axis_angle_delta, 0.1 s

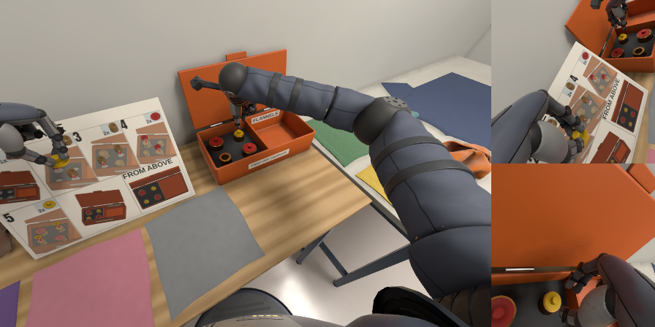R 650 -62 980, 1 0 -100, 95 -32 1, 26, tips 15 26 125, 24 67 125, 6 67 125, -10 40 66, -21 39 59. L 421 318 1113, 0 0 -100, -94 34 0, 5, tips 15 -35 124, 24 -53 126, 6 -56 124, -10 -43 56, -22 -42 50. Base. Head -8 50. Camera 126 -10 1384, 64 -9 -77, -14 -99 0

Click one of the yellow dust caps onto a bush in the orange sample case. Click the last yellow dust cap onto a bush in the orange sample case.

right position: -1.6 -1.7 1.2; rotation: 0.02 0.10 0.99 5.0; gripper: 2.6; thumb: 0.0 0.0 0.0; index: 0.0 0.0 0.0; middle: 0.0 0.0 0.0; ring: 0.0 0.0 0.0; little: 0.0 0.0 0.0
left position: 0.7 -2.0 0.0; rotation: -0.03 0.05 1.00 0.8; gripper: 0.0; thumb: 0.1 -1.0 -0.3; index: -0.1 0.5 -0.2; middle: 0.0 0.7 -0.4; ring: 0.0 0.1 0.0; little: 0.1 0.1 0.0
base: 0.0 0.0 0.0
